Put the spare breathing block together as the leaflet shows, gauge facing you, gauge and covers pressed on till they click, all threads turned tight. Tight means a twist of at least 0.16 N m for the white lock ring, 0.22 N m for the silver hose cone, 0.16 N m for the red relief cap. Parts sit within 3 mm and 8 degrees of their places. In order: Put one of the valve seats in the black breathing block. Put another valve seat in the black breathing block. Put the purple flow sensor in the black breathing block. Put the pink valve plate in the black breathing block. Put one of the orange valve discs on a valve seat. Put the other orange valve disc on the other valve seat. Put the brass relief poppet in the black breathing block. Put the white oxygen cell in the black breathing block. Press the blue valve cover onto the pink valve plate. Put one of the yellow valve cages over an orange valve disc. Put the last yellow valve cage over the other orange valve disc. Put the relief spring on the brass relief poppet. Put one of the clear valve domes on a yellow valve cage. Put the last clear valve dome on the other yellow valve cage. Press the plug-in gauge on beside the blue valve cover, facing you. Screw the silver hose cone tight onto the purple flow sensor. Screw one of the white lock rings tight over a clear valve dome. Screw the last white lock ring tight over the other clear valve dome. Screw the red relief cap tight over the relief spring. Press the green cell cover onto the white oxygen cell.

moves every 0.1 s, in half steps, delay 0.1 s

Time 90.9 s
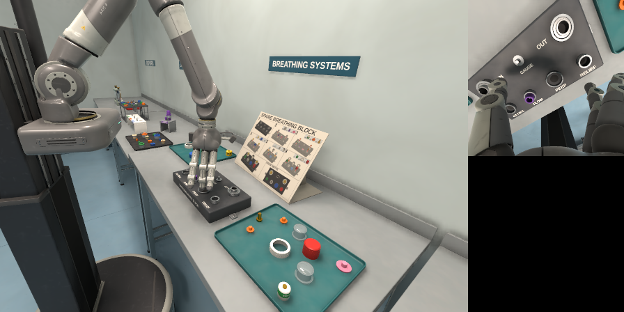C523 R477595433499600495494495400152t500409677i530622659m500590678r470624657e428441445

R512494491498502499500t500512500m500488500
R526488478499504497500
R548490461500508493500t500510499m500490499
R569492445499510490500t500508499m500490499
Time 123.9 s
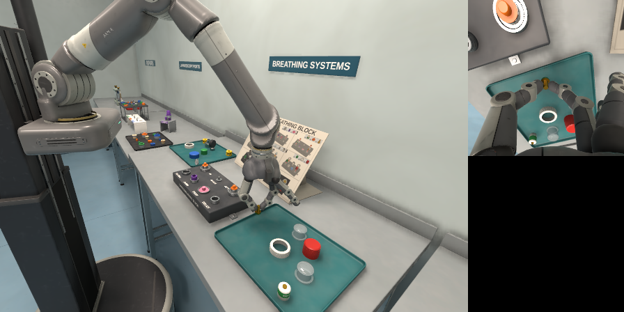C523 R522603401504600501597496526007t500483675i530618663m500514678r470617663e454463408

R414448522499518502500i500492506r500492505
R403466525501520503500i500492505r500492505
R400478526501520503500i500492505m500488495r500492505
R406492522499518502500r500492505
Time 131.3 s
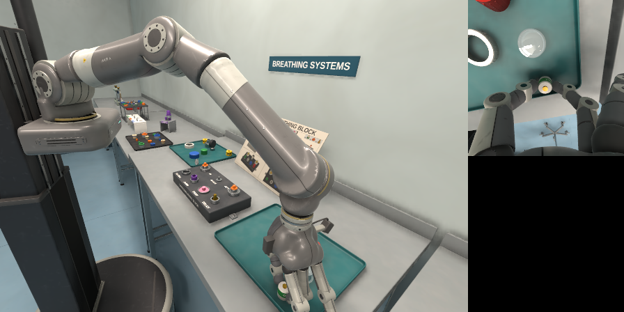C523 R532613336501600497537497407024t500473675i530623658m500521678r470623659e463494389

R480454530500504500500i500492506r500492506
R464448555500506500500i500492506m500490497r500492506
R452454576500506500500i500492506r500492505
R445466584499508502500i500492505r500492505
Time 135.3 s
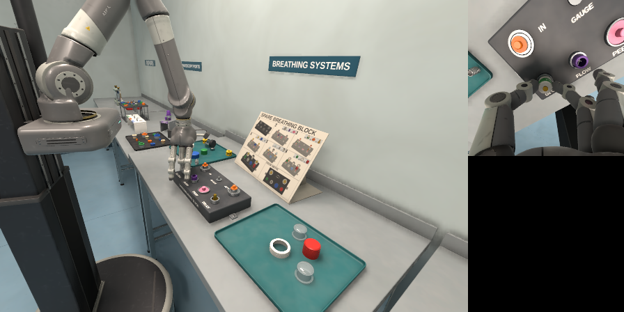C523 R451601459501600498494498400023t500475675i530597676m500521678r470595676e416439460

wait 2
R500500500
hold
Rt500505498i500500499m500493498
R500502500t500502499i500500499m500497499
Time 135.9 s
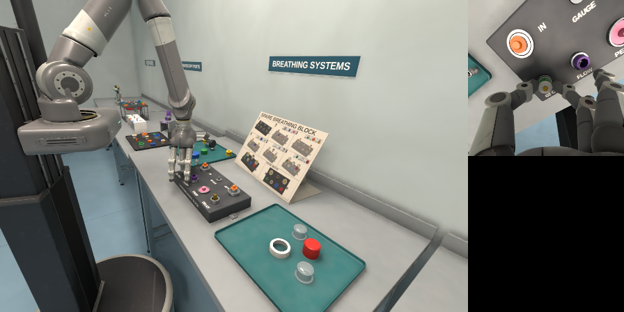C523 R452602459501600498494498400023t500475675i530597676m500521678r470595676e417440460

Rt500499500i500501500m500501500
Rt500498500i500501500m500502500
R500498500t500497500m500503500
R500484500t500495500m500504500
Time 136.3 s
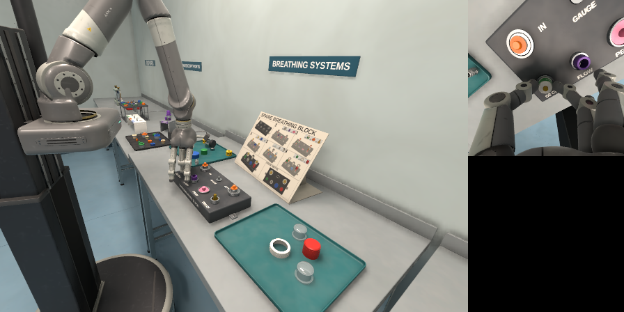C523 R452603459501600498494498400026t500473675i530598676m500523678r470595676e418440460

R500468504t500488500i500513492m500513500r500514493
R498458524500496500500t500483500i500520488m500518500r500517491
R496458551500492500500t500487500i500520487r500517490
R496472579497490501500t500492500i500514490m500509500r500516489
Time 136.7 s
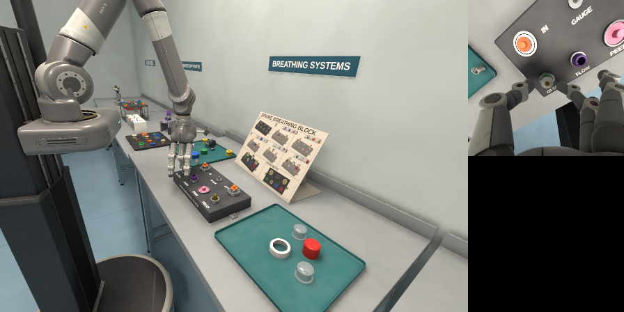C523 R451597461501600499495499400048t500463676i530608670m500534678r470605671e411437460

R496488595497486501500r500513490
R495498601499484502500i500505496r500509492
R495502601500486500500i500505496r500505496
R496506599500486500500
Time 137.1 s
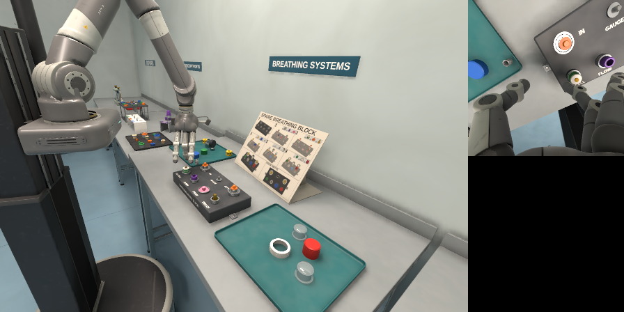C523 R450593484500600497506497400064t500456676i530622660m500543678r470622659e400440472

R495508601500486500500r500501499
R495512601500486500500i500502498
R493516600502484501500r500501499
R494520598502484501500i500503497r500505496
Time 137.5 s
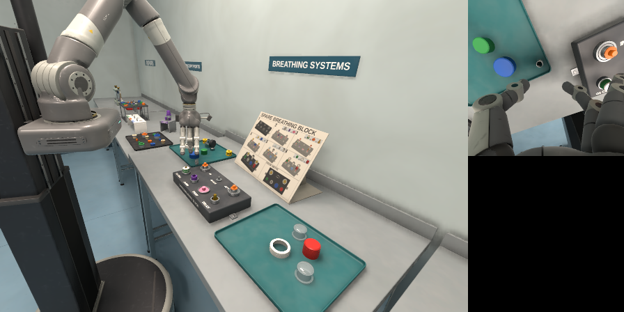C523 R449595506501600496517496402064t500456676i530622659m500543678r470621660e397447483

R495526594500486500500r500505496
R495534580501490498500r500502498
R496540563503492499500
R499536534503494499500
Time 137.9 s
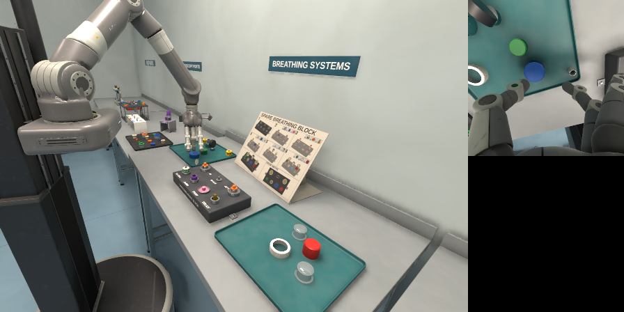C523 R448600524501600496526496403064t500456676i530622659m500543678r470625657e396454491

R502528513r500502498
R502516501
R501506498
hold
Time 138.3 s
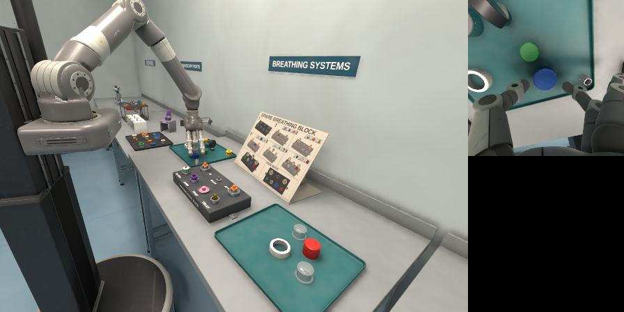C523 R448607529501600497528496404064t500455676i530622659m500543678r470623659e398460495

R500500500
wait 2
R498506499
R498514499
R501524498
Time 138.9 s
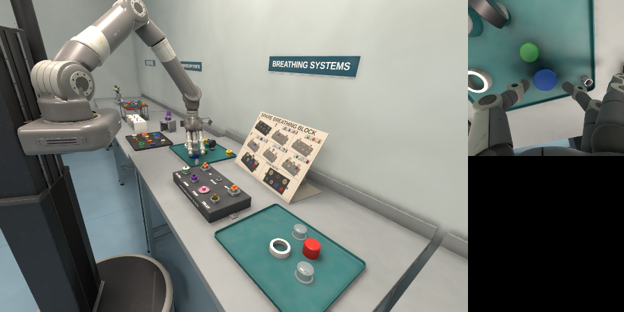C523 R448608529501600497528497404064t500455676i530622659m500543678r470623659e398460495

R500526500
R500522500
R501514498500500500500
hold
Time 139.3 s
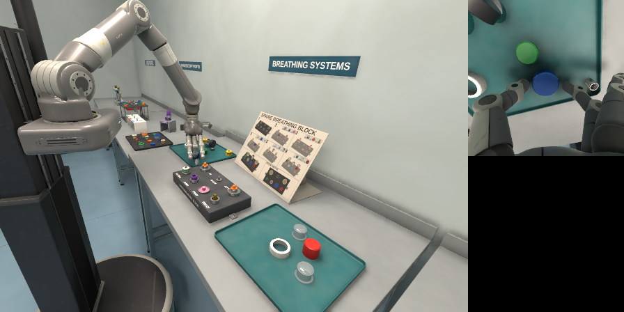C523 R448613528501600497528497404064t500455676i530622659m500543678r470623659e400463497

R500500500
hold
hold
R500502500t500504500i500502498m500496500r500502498
Rt500505500m500495500
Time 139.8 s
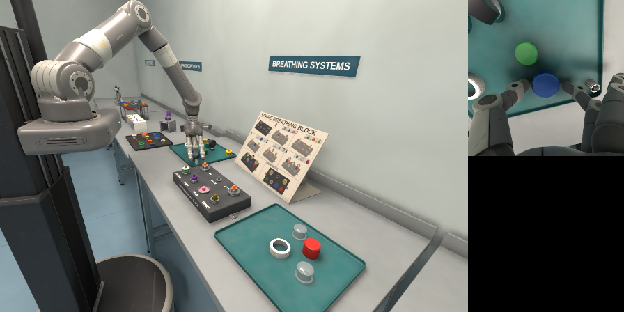C523 R448613528501600497528497404064t500455676i530622659m500543678r470623659e400464497

Rm500495500
Rt500505500i500503497m500495500
Rt500505500m500495500
Rt500505500m500495500
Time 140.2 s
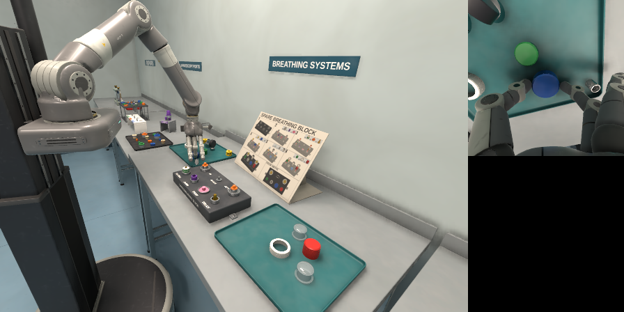C523 R448614529501600497528497404053t500461676i530621660m500537678r470622660e400464497

Rt500505499i500503497m500491498r500502498
R501496498t500518495i500500499m500471491r500499500
R501482498t500530490i500497502m500455481r500496503
R502464492t500534488i500494504m500451477r500493505
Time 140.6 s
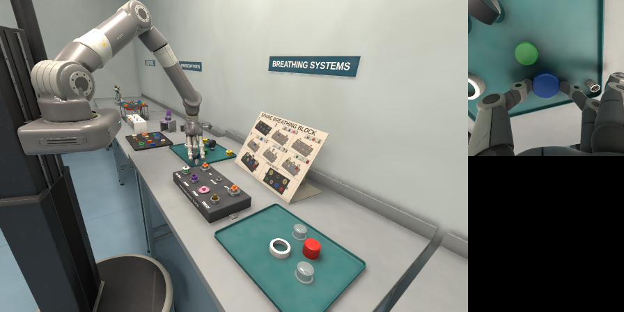C523 R448613528501600497528497404048t500463676i530618663m500534678r470619662e400464497

R507444467500502500500t500535487i500495504m500450476r500494504e498454464
R514434439500506500500i500497502r500497502
R523442416500508500500i500499501r500499500
R525456404499510502500
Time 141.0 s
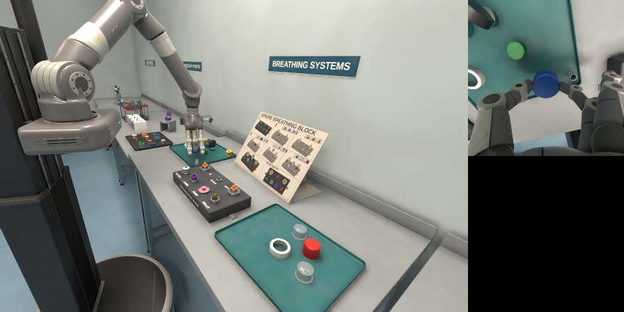C523 R450601519501600497525497403047t500464675i530610669m500534678r470606671e399455490

R527468396499512502500i500497502
R528474394499510502500i500498501r500504497
R528480394497510501500
R528484394498510499500i500499501
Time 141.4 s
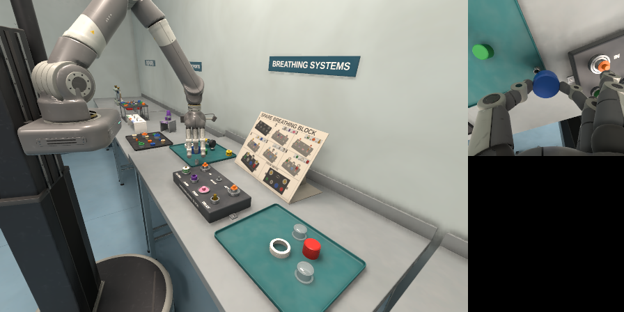C523 R456594496500600497518497402047t500464675i530607671m500534678r470602674e403445478

R527488393500510500500i500497502
R528490391499512502500
R529492392497510501500i500499500
R529494392498510499500
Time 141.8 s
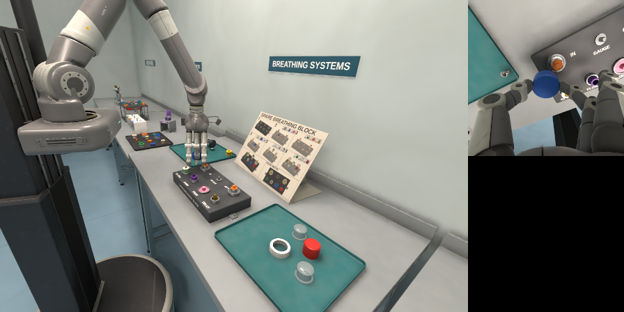C523 R463591472500600497509497400047t500464675i530604672m500534678r470602674e409440467

R528496391498510499500i500499500
R528500391500512500500i500496502
R528504394500512500500i500495503
R528506394498510499500
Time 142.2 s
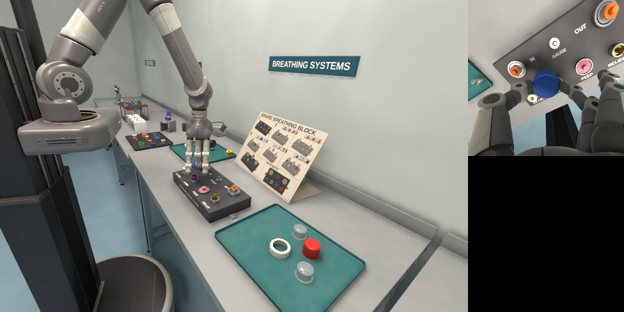C523 R469591448500600497501497400047t500464675i530602673m500534678r470602674e416438456

R524510401497508501500i500497501
R522514413499508502500
R517518443500506500500
R507520472498504499500i500497501
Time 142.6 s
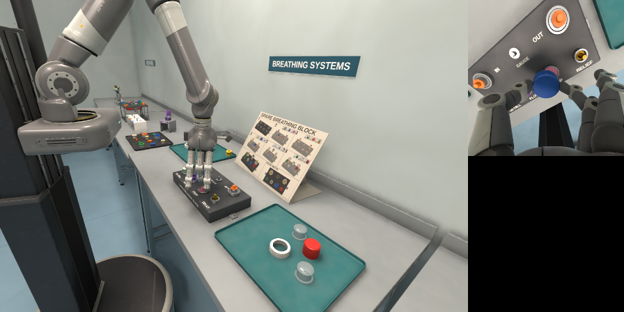C523 R475594427499600497494497400047t500464675i530598675m500534678r470602674e427440446

R501516491
R500508500
hold
R500500500
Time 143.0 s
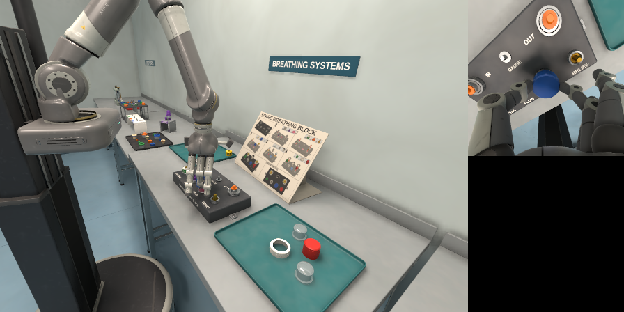C523 R475597426499600496494496400047t500464675i530596676m500534678r470602674e429442446

hold
hold
R502506501
R501512503501500498500
R499518502
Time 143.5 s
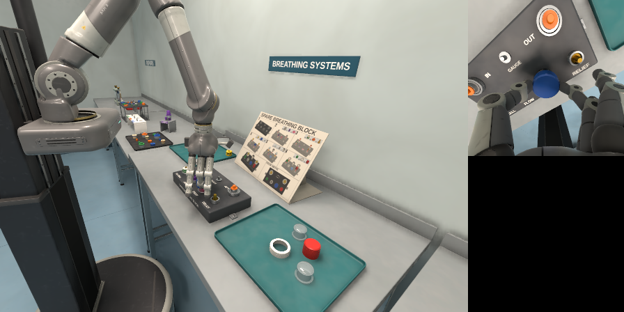C523 R475597426500600496494496400047t500464675i530596676m500534678r470602674e430442446

R499520502
R500520500
R500520500
R500518500
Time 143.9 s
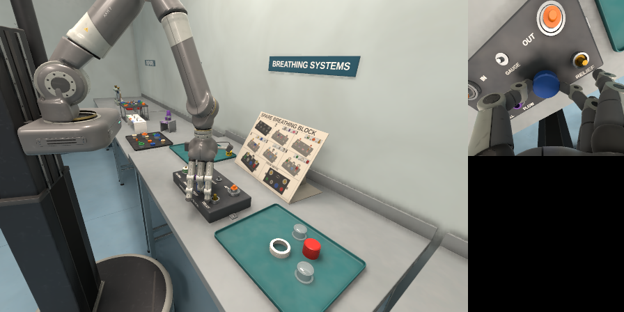C523 R475602426500600497494497400047t500464675i530596676m500534678r470602674e433444445

R500516500
R500518500
R500526500
R500526500
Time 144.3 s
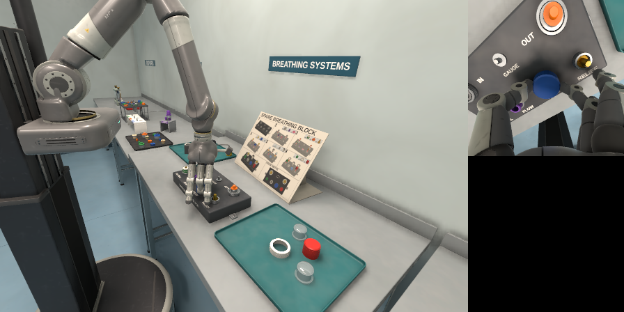C523 R475604427501600497494497400046t500465675i530596676m500535677r470602674e435446445

R501528498
hold
hold
hold
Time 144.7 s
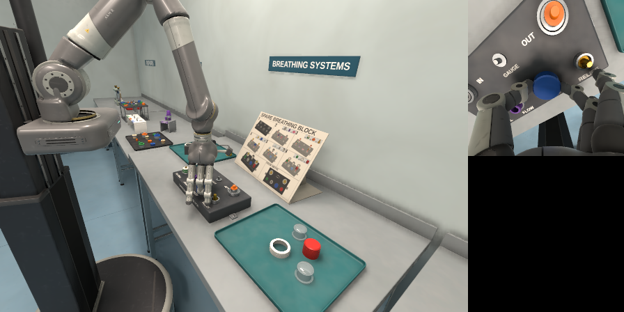C523 R475605427501600497494497400046t500465674i530596676m500535676r470602674e436446444

R499514497
R499504497
R501500498
R500496500
R500496500
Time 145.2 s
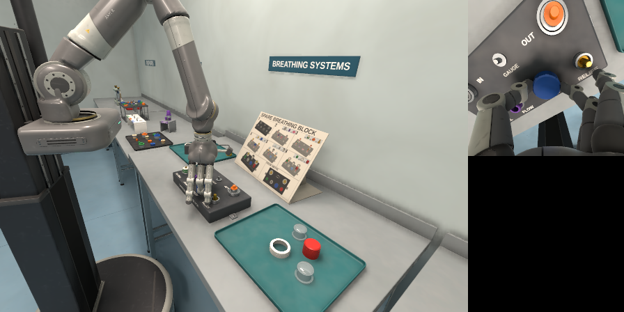C523 R475604427500600497494497400047t500465675i530596676m500535677r470602674e435446445

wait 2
R501500498t500517495m500472492r500503498
R501502498t500501500m500499500r500501500
R500504500t500499500m500501500
R500504500t500498500m500502500
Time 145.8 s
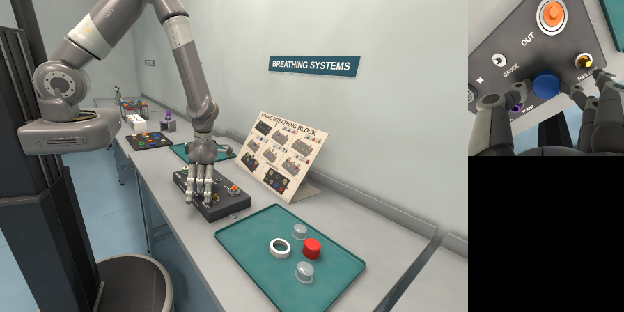C523 R475604427500600497494497400050t500463675i530596676m500537677r470601674e435446445

Rt500497500m500503500
R500498500t500495500i500508496m500504500r500507496
R500480500t500494501i500518490m500504501r500513491
R497462505500496500500i500520488r500511492
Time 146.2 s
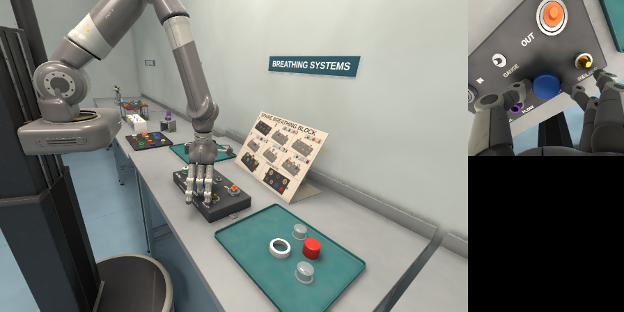C523 R475604426500600497494497400057t500460675i530600674m500540677r470605672e435446445

R493458535500472500500i500518488r500510492
R489464572499444502500i500512491r500512491
R488478597499424502500i500508494r500510492
R488490609500416500500i500504496
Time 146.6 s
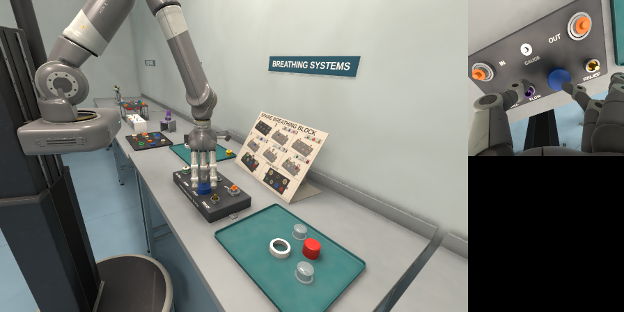C523 R473595440501600497531497405062t500456676i530622659m500542678r470622660e424440449

R493496609500412500500i500502498
R497498609500412500500i500502498
R501500611502412501500i500505496r500501499
R505502611502410501500
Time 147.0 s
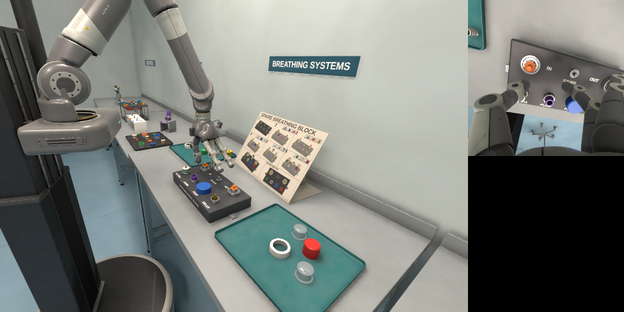C523 R472594462503600498579496439063t500456676i530621660m500542678r470624658e421439453

R512502608500410500500i500502498
R514502607500412500500
R518504609502412501500
R522506607502410501500
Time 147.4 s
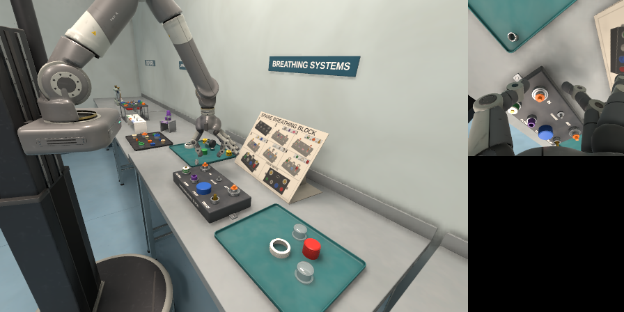C523 R475595489503600500599497513063t500456676i530624657m500542678r470624657e425445459

R528506604502410501500
R533508604503412499500
R537510604503412499500
R541512602501412498500
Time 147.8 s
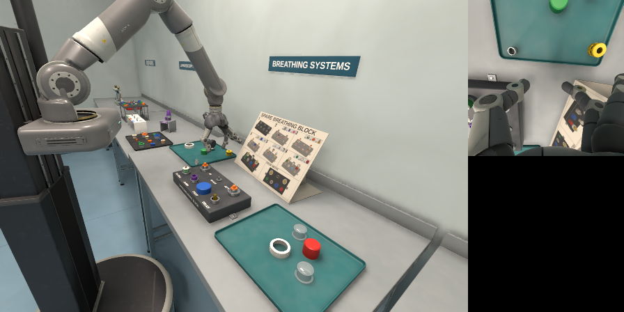C523 R481596510502600502574497568063t500456676i530624657m500542678r470624657e431451463

R545514599501412498500
R545518595503416499500
R545524586503424499500
R540528571501434498500
